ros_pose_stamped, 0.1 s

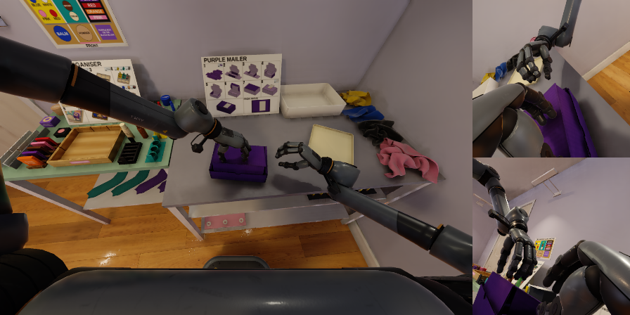R 479 -167 118, 19 85 -49, 45 37 81, 22, tips 17 25 124, 25 63 124, 6 64 124, -14 63 121. L 476 9 126, 0 -2 -100, -13 99 -2, 57, tips 16 -10 124, 27 -83 125, 6 -83 124, -16 -84 121. Base. Head 0 53. Camera 125 0 591, 61 0 -80, 0 -100 0
right_pose: {position: {x: 0.4786, y: -0.1674, z: 0.1183}, orientation: {x: -0.251, y: -0.827, z: -0.502, w: 0.037}}
right_gripper: {position: 0.0221}
right_thumb: {thumb_x: 0.0167, thumb_y: 0.0249, thumb_z: 0.1235}
right_index: {index_x: 0.0249, index_y: 0.0628, index_z: 0.1245}
right_middle: {middle_x: 0.0056, middle_y: 0.0641, middle_z: 0.1243}
right_ring: {ring_x: -0.0140, ring_y: 0.0629, ring_z: 0.1208}
left_pose: {position: {x: 0.4764, y: 0.0087, z: 0.1265}, orientation: {x: 0.065, y: -0.998, z: 0.009, w: 0.001}}
left_gripper: {position: 0.0568}
left_thumb: {thumb_x: 0.0159, thumb_y: -0.0101, thumb_z: 0.1236}
left_index: {index_x: 0.0269, index_y: -0.0834, index_z: 0.1247}
left_middle: {middle_x: 0.0056, middle_y: -0.0834, middle_z: 0.1244}
left_ring: {ring_x: -0.0159, ring_y: -0.0840, ring_z: 0.1214}
base: {forward: 0.0000, left: 0.0000, turn_left: 0.000}
head: {pan: 0.000, tilt: 0.919}

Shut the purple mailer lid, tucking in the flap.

right_pose: {position: {x: 0.4841, y: -0.1776, z: 0.1243}, orientation: {x: -0.265, y: -0.859, z: -0.435, w: 0.047}}
right_gripper: {position: 0.0183}
right_thumb: {thumb_x: 0.0167, thumb_y: 0.0299, thumb_z: 0.1235}
right_index: {index_x: 0.0247, index_y: 0.0640, index_z: 0.1250}
right_middle: {middle_x: 0.0056, middle_y: 0.0643, middle_z: 0.1243}
right_ring: {ring_x: -0.0143, ring_y: 0.0640, ring_z: 0.1211}
left_pose: {position: {x: 0.4735, y: 0.0095, z: 0.1163}, orientation: {x: 0.066, y: -0.998, z: 0.010, w: 0.001}}
left_gripper: {position: 0.0586}
left_thumb: {thumb_x: 0.0171, thumb_y: -0.0081, thumb_z: 0.1236}
left_index: {index_x: 0.0268, index_y: -0.0836, index_z: 0.1247}
left_middle: {middle_x: 0.0056, middle_y: -0.0838, middle_z: 0.1241}
left_ring: {ring_x: -0.0161, ring_y: -0.0841, ring_z: 0.1215}
